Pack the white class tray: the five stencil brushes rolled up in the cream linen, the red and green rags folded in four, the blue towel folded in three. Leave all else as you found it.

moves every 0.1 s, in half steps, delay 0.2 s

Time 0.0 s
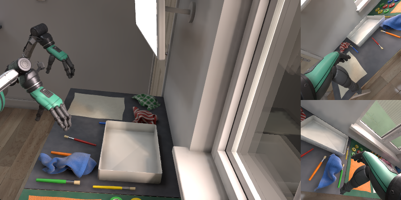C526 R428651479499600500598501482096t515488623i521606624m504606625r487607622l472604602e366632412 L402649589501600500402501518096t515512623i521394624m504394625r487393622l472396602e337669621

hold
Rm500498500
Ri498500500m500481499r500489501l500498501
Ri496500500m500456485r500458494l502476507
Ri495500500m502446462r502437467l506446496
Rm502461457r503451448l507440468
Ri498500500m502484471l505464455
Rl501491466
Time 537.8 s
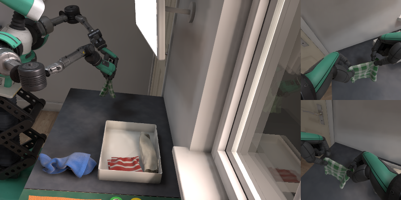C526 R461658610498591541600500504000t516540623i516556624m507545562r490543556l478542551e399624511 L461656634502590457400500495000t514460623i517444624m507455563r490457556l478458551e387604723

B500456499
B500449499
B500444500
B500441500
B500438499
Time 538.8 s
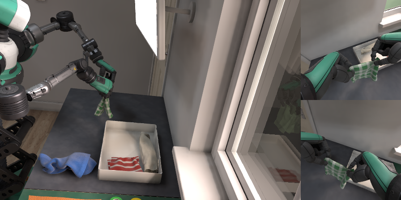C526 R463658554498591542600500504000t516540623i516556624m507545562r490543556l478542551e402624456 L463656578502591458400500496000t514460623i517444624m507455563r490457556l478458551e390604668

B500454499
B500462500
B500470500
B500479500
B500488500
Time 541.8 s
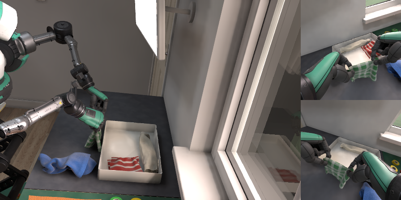C526 R462677516498591542600500505000t516540623i516556624m507545562r490543556l478542551e398630419 L462675540502591458400500496000t514460623i517444624m507455563r490457556l478458551e397610633

R560512501t500511496i502489496 L561512503e522504472
R555516501t500513495i502487495 L554514504e521512475
R552520503t500515494i502486494 L549518502e520512476
R547524503t501517493i503484493 L547524503e520516476
R545524502 L547524503e518516476
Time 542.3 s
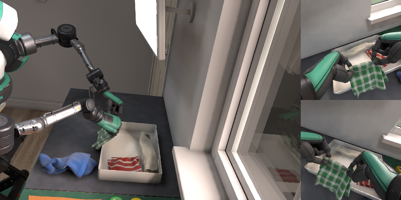C526 R479681517497591542600500505000t517540623i516555624m507545562r490543556l478542551e405632426 L479679541501591458400499495000t514460623i517444624m507455563r490457556l478458551e403612625

R539528500 L541526503e516516477
R536526501t499511496i501490496 L536524501
R529524502t500513495i502488495 L529526502501500497500
R525526502t499511496i501489496 L525526502
R522524501t499509497i501491497 L523524503
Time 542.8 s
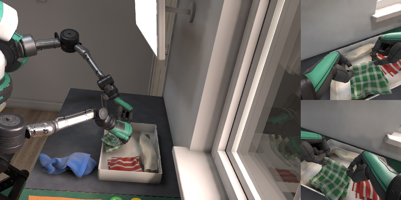C526 R491688517498591542600500505000t517540623i517555624m507545562r490543556l478542551e409635433 L491686541501591458400499495000t514460623i517444624m507455563r490457556l478458551e408616619

R520522500t499506498i500495498 L521522502
R517522499i501494498 L518520501
R513518500 L513516500
R507508501 L507508501
R502502499
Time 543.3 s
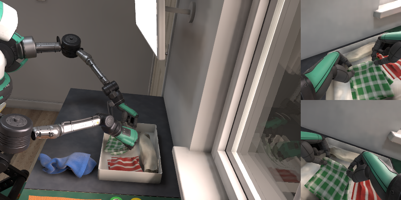C526 R497694518498591542600500505000t517539623i516556624m507545562r490543556l478542551e412638438 L497693542502591458400500495000t514460623i517444624m507455563r490457556l478458551e411621614

hold
hold
R500498500 L500500500
hold
R500502500499500503500 L500504500499500503500
R503508501500500504500 L503510501500500504500
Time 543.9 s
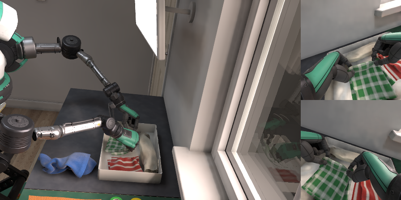C526 R498696518498591542600500505000t517539623i516556624m507545562r490543556l478542551e412639439 L498694542502591458400500495000t514460623i517444624m507455563r490457556l478458551e411622614

R505514502500500509500 L505514502499500507500
R507520501501500511500 L505516502501500511500
R504518500500500509500 L505516502501500511500e508508483
R503516501500500509500e507498516 L504516500500498509500
R503510501499500507500 L503510501500498504500
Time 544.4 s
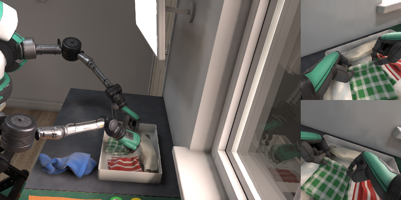C526 R499699518493590542600506505000t517539623i516556624m507545562r490543556l478542551e413640442 L499697542497590458400494495000t514460623i517445624m507455563r490457556l478458551e412625612

L500504500
hold
R499500498
hold
hold
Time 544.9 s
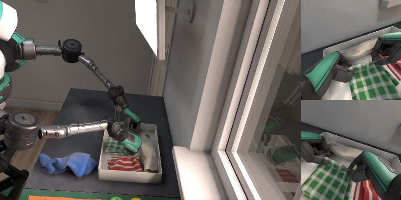C526 R499701518488590542599510505000t517539623i516555624m507545562r490543556l478542551e415640444 L499699542493590457401490495000t514460623i517445624m507455563r490457556l478458551e413626609

hold
R499500498
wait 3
R502500499501500497500i501494498 L501500502499500498500t503481492i503519492
R503498501499500494500i501495498 L503498501500502496500
R503498501501500493500t499503499i500497499m500500502r500499502l500499501 L503498501501502493500t502487495i501514495m500500502r500501502l501501501
R503496503500500491500t499497500i500502500m499499507r500499503l500499503 L503496501500500491500t500499499i498503498m500501507r500501504l501502505
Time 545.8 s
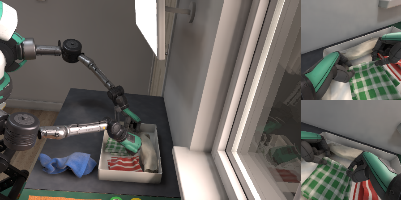C526 R500701518490590542599509505000t517539623i516555624m507545562r490543556l478542551e414640444 L499699542494590457401491495000t515460623i519445624m507455563r490457556l478458551e413626609

R503496503500500491500t498493501i499506501m499500507r500498508l501497506 L505496502500500491500t499507501i497494501m500501507r500502508
R503494503502500490500t498493501m500499508r500499505l501498507 L506496504500500491500t500507501
R505496502501500488500t499493501i499506501 L506496504499500489500t501511501i498490501m499500502r500501505l500500502
R505496502501500488500m500499504r500500502l500500502 L505496502500500487500t501505501i499495500m499500502l500500502
R507494501500500487500t500497500l500500501 L509496500500498487500t500503500i499497500m500500502
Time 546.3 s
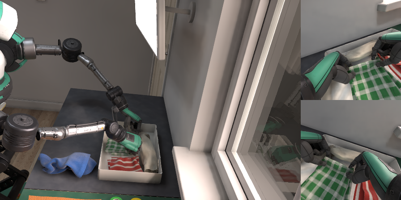C526 R501700518497591542600501505005t515533624i516561625m506544572r490541563l479539558e414640442 L501699543501591458400499496003t515467624i516440625m507456570r490460564l479460556e413625610

R511494499501500484500i500501500r500500502 L511496499500500485500t500501500i500498500m500500502l500500502
R515492500501500482500t501498500i500502500r500500502 L515494500501500482500m500500502e499508503
R516492501501500482500 L516494501501500482500t500502500m500500502l500501501e500512504
R514490502501500484500t500498500 L513492500501500484500
R509490500501500488500t500498500i500502500e499500498 L509490500501500488500t500502500i500498500
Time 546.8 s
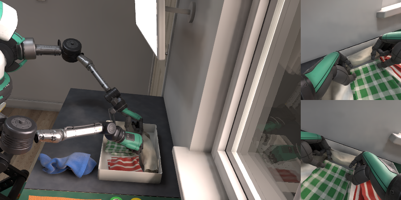C526 R505699519510590543599486505010t515529624i515565625m506543574r491541566l479539559e413642441 L505697543515590458401514495011t515471624i516434625m506456573r490460566l478460559e412626612

R504478498499500494500 L503482501
R498470495t500498500i500502500 L496472502t500503500i499497500l501500500
R493462490497502499500t500498500i500502500 L493462503502500499500
R490452487496502500500t500498500i500502500 L492452506504498500500t500503500i500497500
R489446485496500500500t500498500i500503500 L489446505504498500500
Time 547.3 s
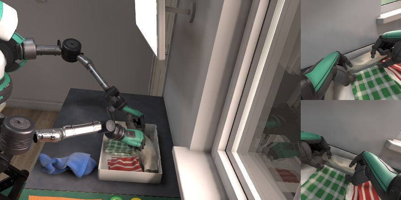C526 R506694518517589542598479505014t515526624i516567626m506543574r491541566l479539559e412641440 L506692543521589459402521495016t515475624i515432625m506456574r490460566l478461559e412626613

R489448485496500500500t500498500 L487446506504500500500t500502500i500498500e493458510
R490454487t500497500i499503500 L489452505504500500500
R493462490496502502500 L492460506
R496478495498500501500 L495478502
L498494501501500502500
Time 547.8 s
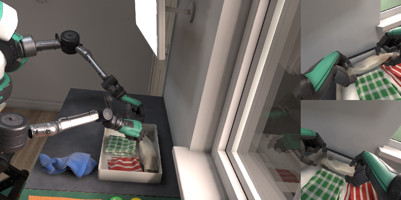C526 R504681514517590539598479505019t515523624i515571626m506543574r491541566l479539559e410635434 L503679545522590463402521495020t515477624i515429625m506456574r490460566l479461559e409617617

hold
L500498500
R497498499 L500498500502502499500t500502500i500499500
R489492490 L498496496504508498500
R478488481t500499500i500501500e485488476 L498496492505514498500i500498500
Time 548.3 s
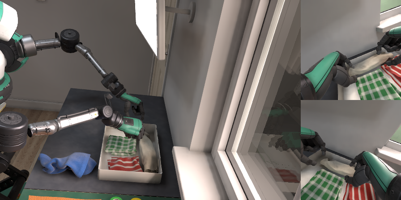C526 R503679514517591539598479505021t515522624i515572626m506543574r491541566l479539559e410634434 L503677545521591464402521495020t515478624i515429625m506456574r490460566l479461559e409615617

R472484473 L498496490507518497500
R469484470t500499500 L498496490509522496500t500502500i499498500
R465482467 L497496488510524493500
R463482466t500499500i500501500 L497494488510524493500i500498500
R461482467 L496494486510526493500
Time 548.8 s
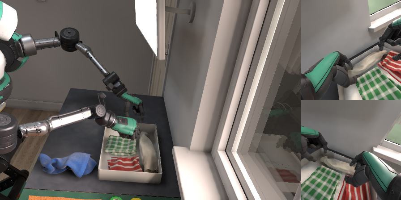C526 R497676508517591539598479505022t515521624i515573626m506543574r491541566l479539559e406632427 L503677543518593467404523512024t515480624i515426625m506456574r490460566l479461559e409613616

R461482467t500499500 L498494486510528493500t500502500
R461482467498500501500 L498494486509526491500i500499500e504494489
R463484471t500499500i500501500 L497496484509526491500i500499500e504504494
R462486475500500500500 L497498484507526492500i500499500e503518501
R463490477t500498500i500501500 L496500482507526492500t501501500i500499500
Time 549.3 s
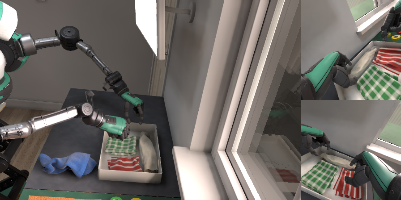C526 R486671498517591538598479505023t515520624i515574626m506543574r491541566l479539559e396630417 L502676539517594472411527538027t514482624i515424625m506456574r490460566l479461559e410611614

R465490481 L496500477507528490500
R464492483i500501500 L494502472505528491500t500501500i500499500
R463494486498500501500 L493504466505530491500
R461496487t501498500i500502500 L493506457506532489500t500501500i500499500
R460496485498500501500 L495508452504532489500
